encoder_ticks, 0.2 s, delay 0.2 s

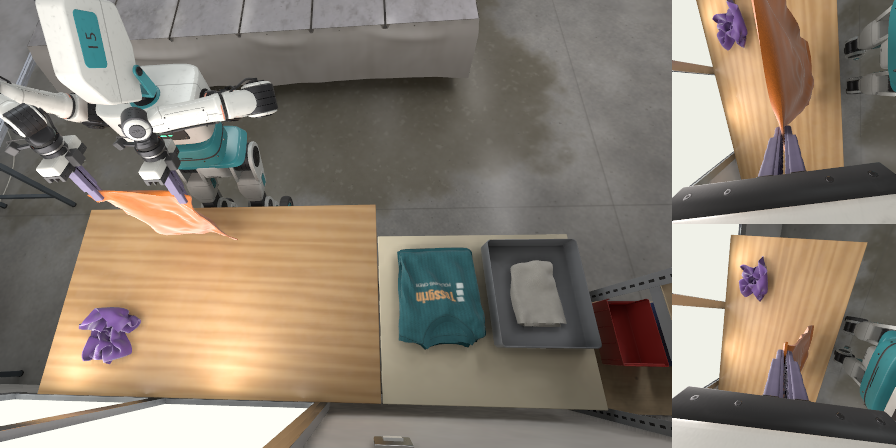R joints 157 21 -116 92 -43 86 146, 407 -81 471, 28 3 -96, -96 -4 -28, 3. L joints 142 39 -100 103 -60 96 -26, 409 158 438, 29 0 -96, -96 1 -29, 5. Torso joints 378. Base. Camera 844 684 1316, -36 -8 -93, 0 100 -8
3835,2291,731,3095,1562,3026,3706,3,3668,2486,914,3224,1366,3142,1750,5,378,0,0,2048

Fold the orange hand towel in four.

3837,2253,781,2936,1529,3123,3665,0,3713,2437,940,3090,1360,3203,1690,0,378,0,0,2048
